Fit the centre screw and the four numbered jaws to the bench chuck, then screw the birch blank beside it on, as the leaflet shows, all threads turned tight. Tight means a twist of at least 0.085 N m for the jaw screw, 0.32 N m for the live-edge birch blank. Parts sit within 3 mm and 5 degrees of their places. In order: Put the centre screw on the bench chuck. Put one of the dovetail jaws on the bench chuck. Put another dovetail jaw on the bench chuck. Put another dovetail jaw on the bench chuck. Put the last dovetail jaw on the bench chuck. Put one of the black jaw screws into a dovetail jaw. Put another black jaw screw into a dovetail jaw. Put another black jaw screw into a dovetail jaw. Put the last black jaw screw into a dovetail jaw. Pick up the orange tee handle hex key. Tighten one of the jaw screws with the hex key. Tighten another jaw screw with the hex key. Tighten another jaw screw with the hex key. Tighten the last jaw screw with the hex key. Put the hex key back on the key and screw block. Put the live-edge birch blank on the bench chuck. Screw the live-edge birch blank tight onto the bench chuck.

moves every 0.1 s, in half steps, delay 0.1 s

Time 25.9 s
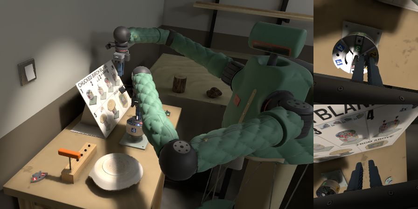C527 R460624586500600500524500597014e532587688 L490653522500600500524500597014e528615403

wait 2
L502498498
L502492498
L500482498
L501466496
L495456493502496500500
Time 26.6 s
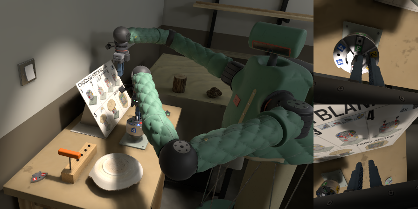C527 R460624586500600500524500597014e532587688 L490652522500600500524500597014e528614403

L479456482502482500500
L457466466500468500504
L432480449500454500500
L413490438500442500507
L405496430500434500500e506496491
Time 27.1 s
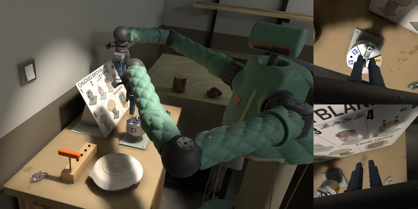C527 R460624586500600500524500597014e532587688 L480643515500600501501499600018e529610400

L403500430500432502503e503492494
L399502427500432502500
L403504428500444500500
L404506424500466502500
L406514421498494502500
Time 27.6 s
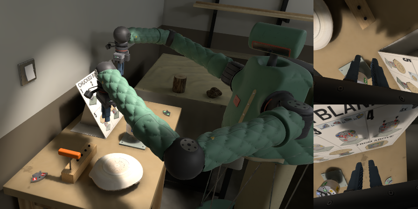C527 R460624586500600500525500597014e532587689 L453644496501600501444500583024e531609398

L411522417498530502500e489508518
L413528416500552502500e489506518
L416530412500552502500e488506520
L420532413500534502500
L420530411500500502500
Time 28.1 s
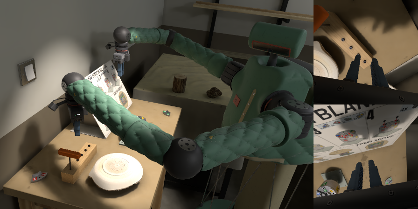C527 R460624586500600500524500597014e532587689 L427650473501600500464500593024e530610399

L420532411500468502500
L422534411500444502500
L431534419498434502500e469512560
L446532436498444502500e467506561
L462528453500458502500
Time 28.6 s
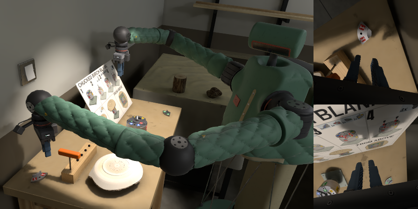C527 R460624586500600500524500597014e532587689 L405660450501600501436500577024e526613407

L478522474500476502500
L492514488500490502500
hold
hold
L502500500
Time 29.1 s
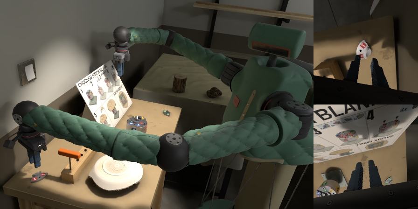C527 R460624586500600500524500597014e532588689 L399666443500600501421500562024e524614411

L502508500
L504516501
L504530501
L504542501498500502500
L504542501
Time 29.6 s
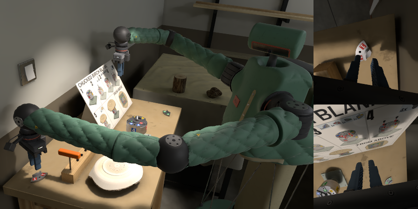C527 R460624586500600500525500597014e532588689 L399670443500600500422500562024e523616411

L504534501
L504524501
L504514501
L502504498
hold
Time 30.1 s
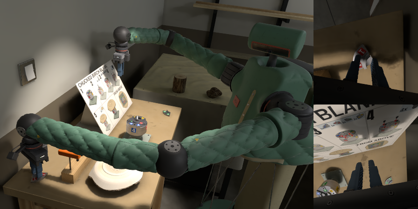C527 R460624586500600500524500597014e532588689 L399679443500600499422500562024e524621412

hold
L504496501500500500476
hold
hold
hold
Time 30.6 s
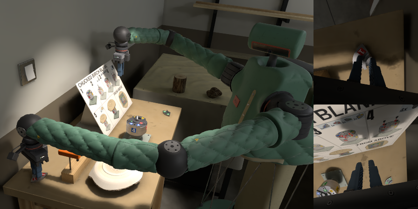C527 R460624586500600500524500597014e532588689 L399679444500600499422500562009e524621412

hold
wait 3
L502490498
L504484499
L508470503502500500500e488490524
L510460512502498500500e490486523
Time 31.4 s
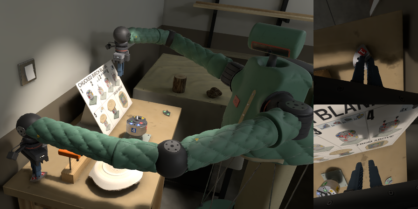C527 R460624586500600500524500597014e532588689 L399678443500600499422500562008e524621412

L521450532500494500500e493484517
L534450551500492498500e496488511
L549446566502490498500e500492500
L564448572502488500500e502492490
L580452575500486500500
